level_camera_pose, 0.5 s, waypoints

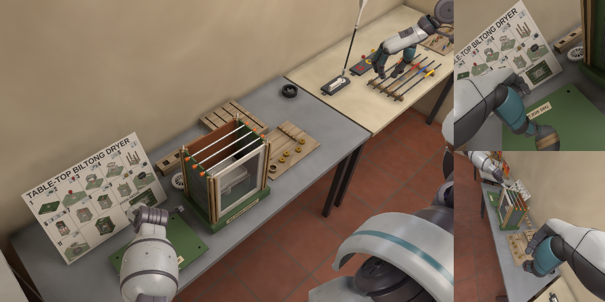R 537 805 1050, 1 100 -1, -100 1 8, 16, tips 21 39 153, 29 76 154, 5 76 154. L -280 1187 678, 0 100 -1, 66 0 -75, 79, tips 21 -8 154, 30 -107 155, 6 -108 154. Base. Camera 1241, 0 75 66, 100 0 0
R634701513501600499400501508016t500500500i500500500m500500500 L430797420500600499566500425079t500500500i500500500m500500500 B500500500

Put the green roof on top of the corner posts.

R634701513501600499400501508017m500501500 L429811419500600499566499425079i500500499
